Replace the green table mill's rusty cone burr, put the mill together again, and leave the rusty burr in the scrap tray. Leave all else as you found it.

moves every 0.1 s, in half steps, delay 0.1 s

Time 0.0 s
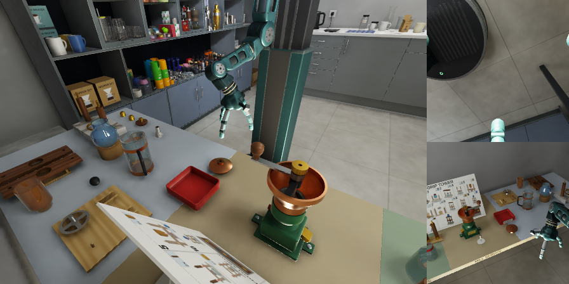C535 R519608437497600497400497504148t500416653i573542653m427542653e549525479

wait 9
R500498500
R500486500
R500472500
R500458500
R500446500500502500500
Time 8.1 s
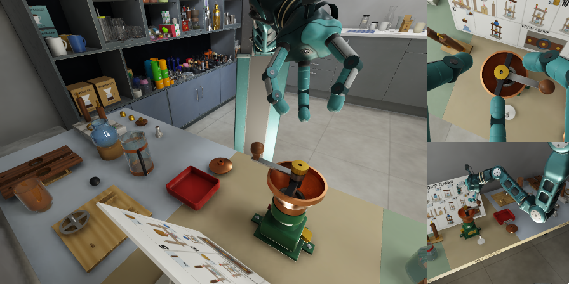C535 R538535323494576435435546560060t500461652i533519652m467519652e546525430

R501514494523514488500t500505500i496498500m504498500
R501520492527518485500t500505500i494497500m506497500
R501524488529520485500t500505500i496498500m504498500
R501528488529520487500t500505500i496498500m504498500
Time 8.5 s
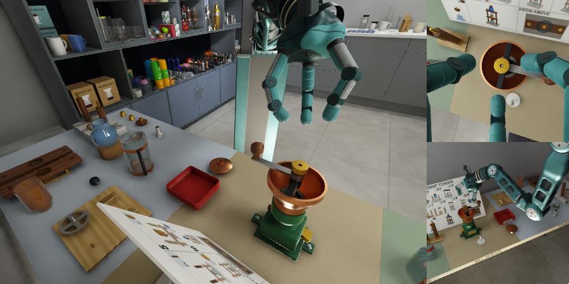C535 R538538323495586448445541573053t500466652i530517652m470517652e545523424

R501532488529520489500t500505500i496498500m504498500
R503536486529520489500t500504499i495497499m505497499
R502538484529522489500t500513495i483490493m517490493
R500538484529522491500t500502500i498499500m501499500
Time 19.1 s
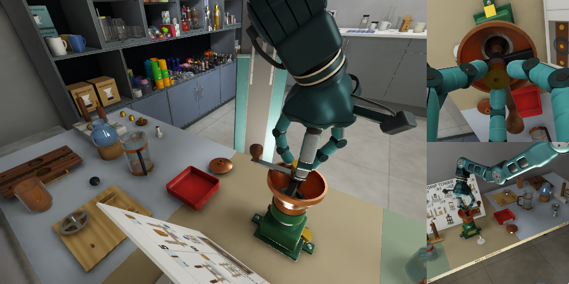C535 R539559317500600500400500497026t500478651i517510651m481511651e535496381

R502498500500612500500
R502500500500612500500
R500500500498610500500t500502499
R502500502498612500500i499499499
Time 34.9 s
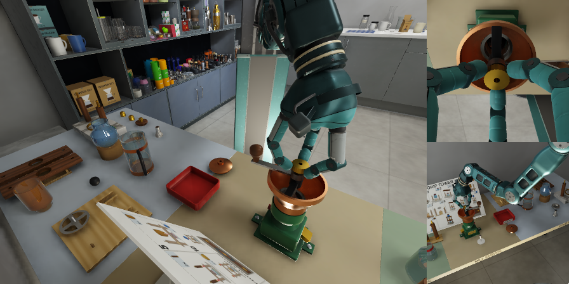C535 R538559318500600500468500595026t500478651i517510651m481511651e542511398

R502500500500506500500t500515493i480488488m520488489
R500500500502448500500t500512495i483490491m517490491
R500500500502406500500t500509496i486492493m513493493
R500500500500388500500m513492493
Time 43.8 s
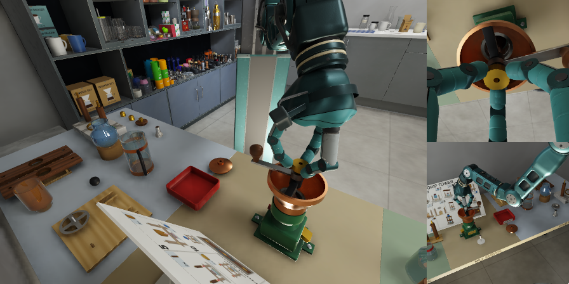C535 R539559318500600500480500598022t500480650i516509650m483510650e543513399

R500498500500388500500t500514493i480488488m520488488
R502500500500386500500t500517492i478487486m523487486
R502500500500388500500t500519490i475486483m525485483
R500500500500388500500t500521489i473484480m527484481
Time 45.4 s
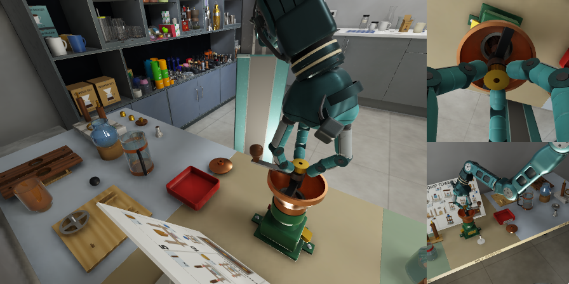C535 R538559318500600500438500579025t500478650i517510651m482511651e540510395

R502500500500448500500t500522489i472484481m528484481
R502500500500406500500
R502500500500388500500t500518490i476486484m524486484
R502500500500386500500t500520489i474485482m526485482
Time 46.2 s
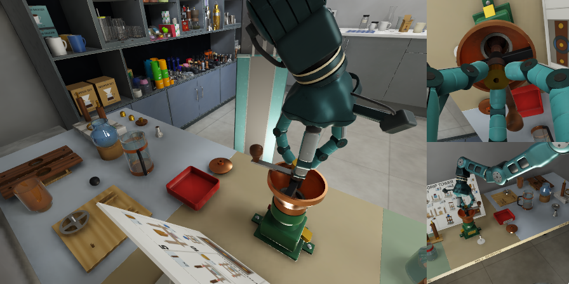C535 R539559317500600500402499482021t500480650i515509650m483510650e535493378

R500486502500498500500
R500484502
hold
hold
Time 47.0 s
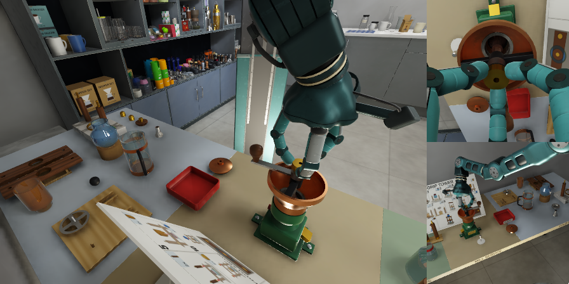C535 R539559317500600501404501474021t500480650i515509650m483510650e535490376

R500502502500548502500
R500502502500590502500
R500500502498610500500
R500500502498614500500
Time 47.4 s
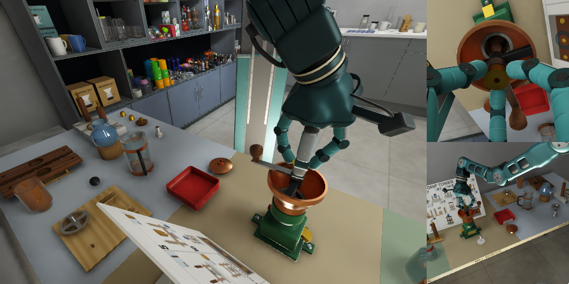C535 R539559317499600501400499506025t500478651i517510651m481511651e536497382

R500500502498616500500
R502500500498616500500
R500500500498614500500
R502500500498606500500t500502500i495497498m504498499
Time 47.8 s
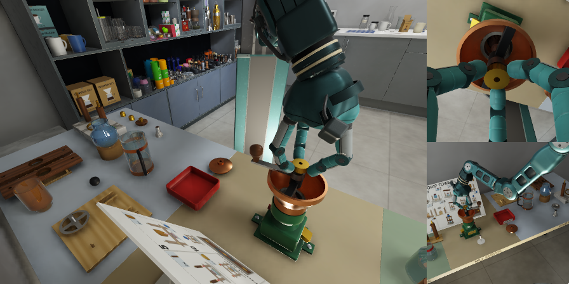C535 R539559318500600501438499578026t500478651i517510651m482511651e540509395

R502498498496568500500t500515494i480488489m519489490
R500498498498518500500t500526486i467481476m532482477
R500498498500458500500t500529482i464479470m535480471
R500498498500412500500t500526484i467481474m532481475
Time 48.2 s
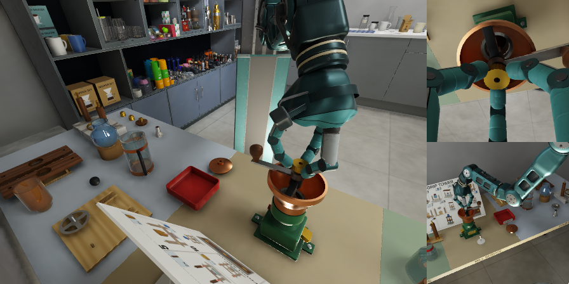C535 R539559318500600500482500598021t500480651i516509651m484509650e544513399

R500498498498392500500t500520489i474485481m526485482
R500498500498388500500t500522488i472484479m528484480
R500498500500386500500t500525485i469482475m531482476
R500498498500386498500t500528483i466480471m534480472
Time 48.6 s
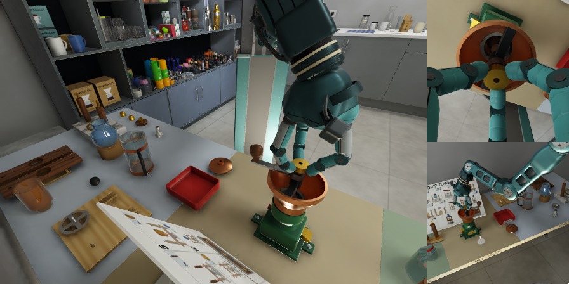C535 R538559318499600500421499562021t500480650i515509650m484509650e539508393

R500498500500388498500
R502498500500396500500
R502492502500434500500
R502486502500474500500
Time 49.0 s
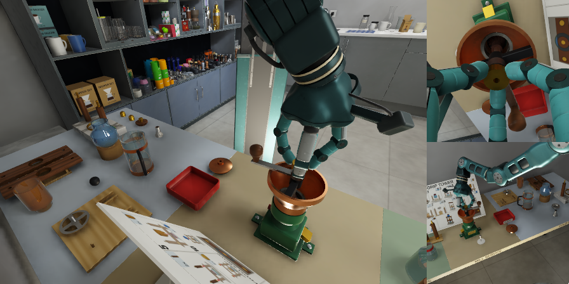C535 R538559317500600500401500485021t500480650i515509650m484509650e535493379

R502482502
R502480502
hold
hold
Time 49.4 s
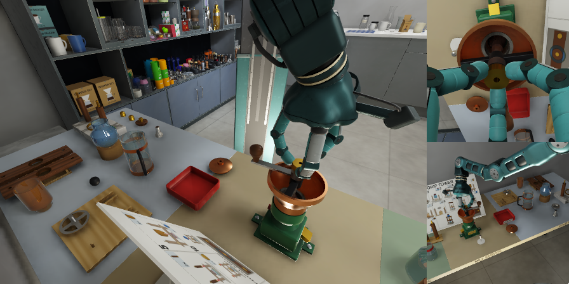C535 R539559317500600501404500473021t500480650i515509650m484509650e535491377

R500490502
R500498502t500521488i472484480m527484481
R500500502t500508497i490494495m510494495
R502498502500510500500t500499500i501500500m500500501
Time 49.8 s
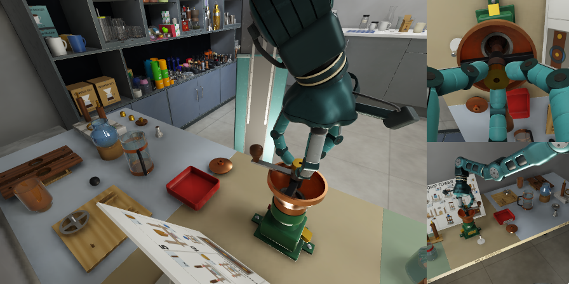C535 R539559317500600500404500473021t500480650i515509650m484509650e535490377

R500500500500550500500m499500500
R500502500500590500500
R500500502500610500500
R502500502500614500500m502499499
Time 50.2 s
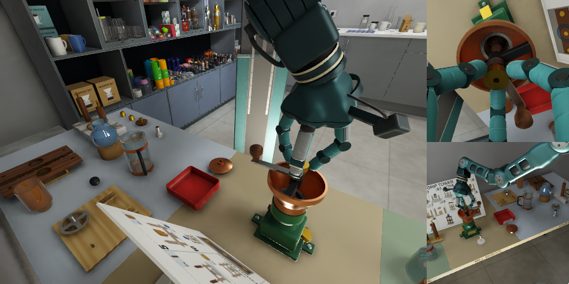C535 R538559317500600501401500516026t500478651i517510651m482511651e536497383

R502502502498614500500
R500502500498612500500t500502499i498499499
R500500500498612500500m503499499
R502500500498604500500t500502500i495497499m504497499
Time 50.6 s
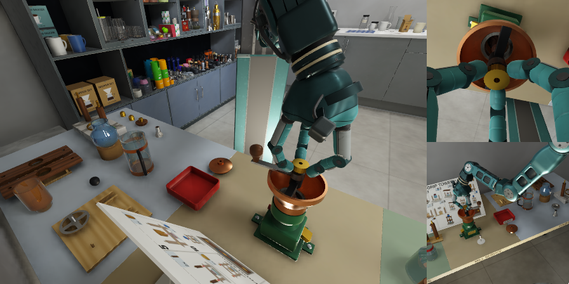C535 R538559318500600501447500585025t500478651i517510651m482511651e540510395

R502500500498566500500t500514494i481489489m520488489
R502500500500518500500t500526486i468482476m533481476
R502500498500458500500t500529482i465480470m536479470
R500500498500412500500t500525485i469482475m532482475
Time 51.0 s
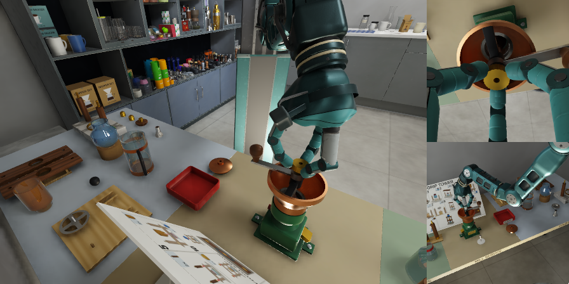C535 R539559318500600500478500598021t500480650i515509650m484509650e544513400

R500498500500392500500t500520489i474485482m526485482
R502498500500386500500t500522488i473484480m528483479
R502498500500386500500t500525485i469482476m532481475
R500498500500388500500t500527483i466480472m535480471
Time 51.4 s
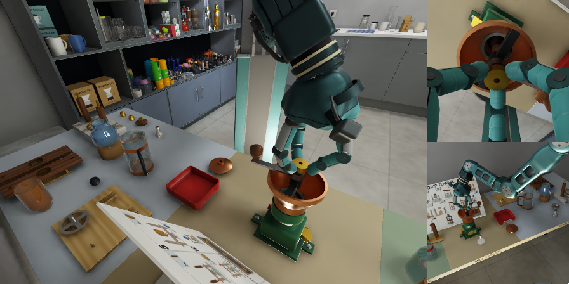C535 R538559318500600500415500553021t500480650i515509650m484509650e538507393

R500500500500388500500
R502498500500394500500
R502490502502434498500
R500484502502476498500
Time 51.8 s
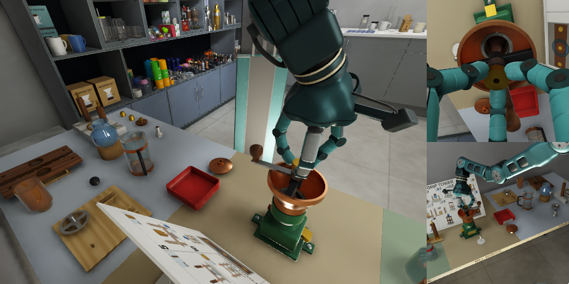C535 R539558317500600500402500478020t500480650i515509650m484509650e535493379

R500484502500496500500
R500486502t500525485i469482475m532481474
Rt500520489i475486482m527484481
Rm527484481
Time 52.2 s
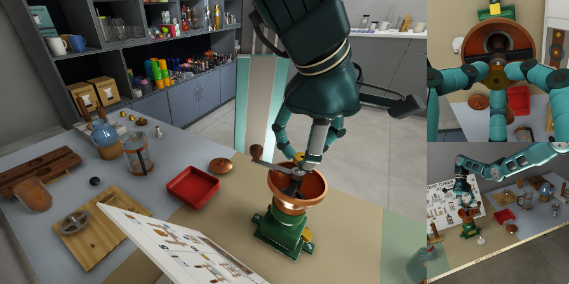C535 R539555318500600500404500473021t500480650i515509650m484509650e535491377

Rt500523487i471483479m530482477
Rt500526485i468482475m533480473
Rt500528483i467481473m535479471
R500498500m535479471
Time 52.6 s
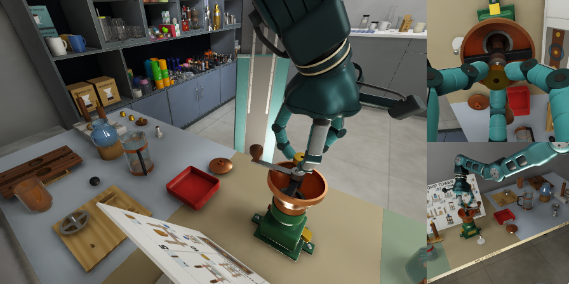C535 R539556318500600500404500474021t500480650i515509650m484509650e535491377

R500496500500508500500t500523487i472484479m530482477
R500494500500524500500t500520489i475486483m526484481
R507492505494528501500t500517491i478487486m523485484
R518490516486518501500t500516493i480489488m521486486
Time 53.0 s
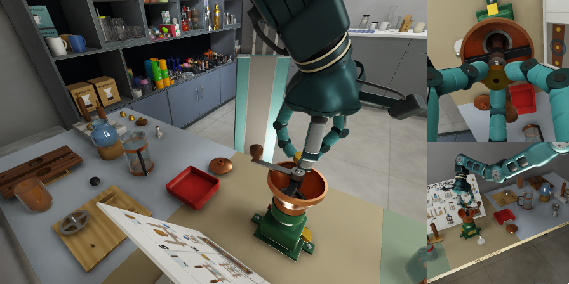C535 R539555317500600500401500485021t500480650i515509650m484510650e535493378

R535502533482508500500t500514493i482489489m520487487
R555520551482506498500t500514494i483490490m519488489
R566540560484508498500m518488489
R570556559490510497500t500513494i484491491m517488490
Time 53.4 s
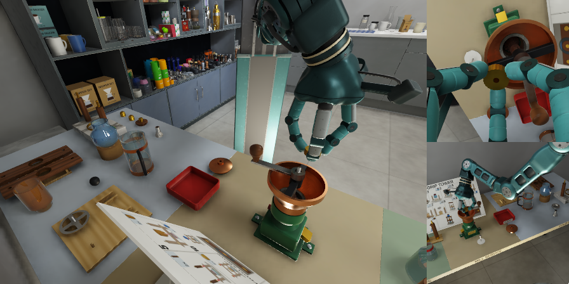C535 R548557325500599487400499492022t500479651i515509650m483510651e540508393

R566568556496508496500i485491491m517489490
R559578550500508496500m516489490
R553586545502508496500t500510496i488493494m513490492
R546592538504508498500t500508496i490494495m511491493
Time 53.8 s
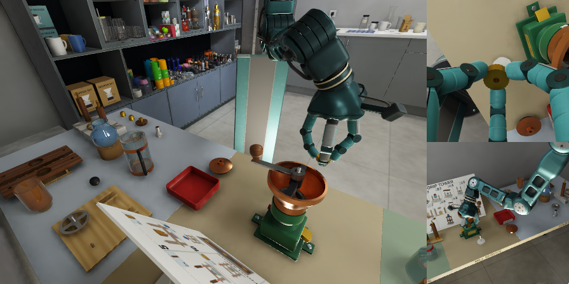C535 R561572337501599484400501499022t500479651i515509651m483510651e547519410

R539596530508508497500t500510496i488493494m513490492
R530600523512510499500t500512495i486492492m515489491
R519598514516508500500t500512494i485491491m516488490
R511586507518506502500m516488490
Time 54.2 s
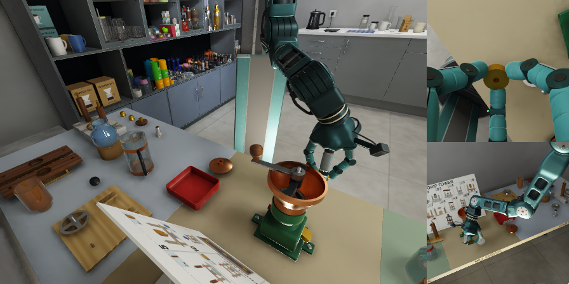C535 R569594344501600492400502506022t500479651i515509651m483510651e550520414

R506566501514504503500i486491492m515488490
R502544502m515488491
R500526502m515488491
R498516502500500500500m515488491
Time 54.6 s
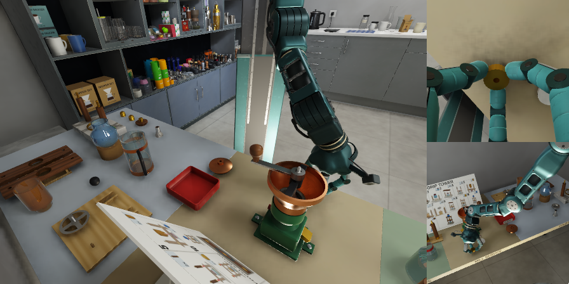C535 R570607344499600500400499508022t500479650i515509651m483510651e551515403

R498510502t500506498i493495497m508494496
R500506502t500500501i499500500m501500500
R500504500t500499500i501500500m499500500
Rt500499500i501501500m499501500
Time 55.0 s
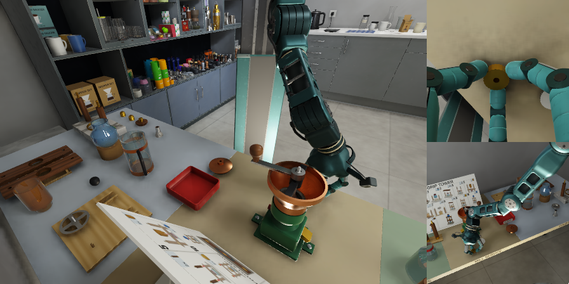C535 R570609344499600500400500508024t500478651i516509651m482510651e551513400

R500502500t500498499i502501499m499501499
Rt500497500i502501500m498501500
Ri502501500m498501500
Ri503502500m497502500
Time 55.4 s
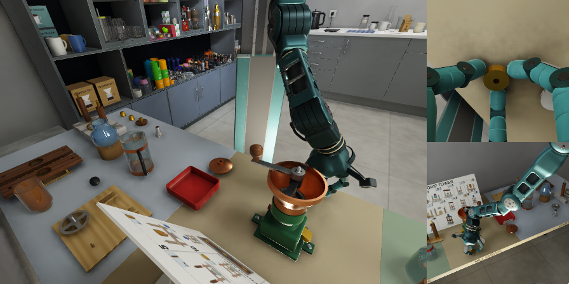C535 R570609344499600500400499508029t500476651i518511651m481511651e551513400

R500496500t500498501i505503501m497502501
R500484500t500498501i505503501m497502501
R500472500498502498500t500497501m497502501
R498460502490506497500m498501501
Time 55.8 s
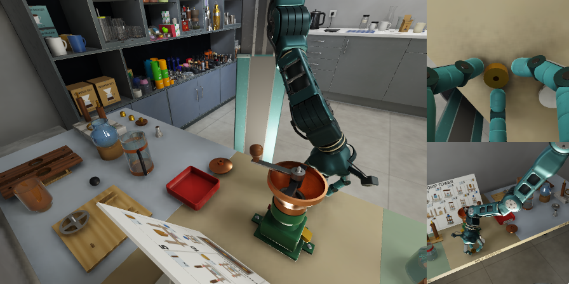C535 R570607344500600500400500508036t500474652i523513652m477513652e551514401

R496448502482508496500t500500501i499500500m501500500
R496438502473510493500t500506498i492496497m508496497
R494432499467512489500t500501500i499500500m501499500
R490430497467514489500
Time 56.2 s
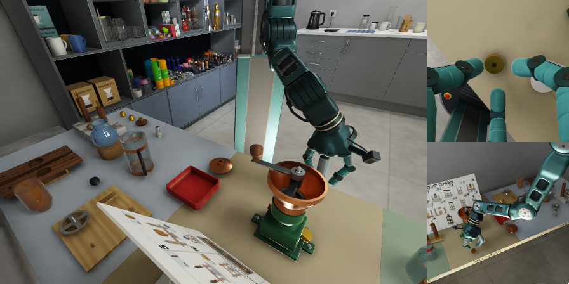C535 R570595344504599484401506514031t500475651i520512651m480512651e550521417

R485430493467514489500i503502502
R483432490467514489500
R481434486467514489500
R478436482469512491500
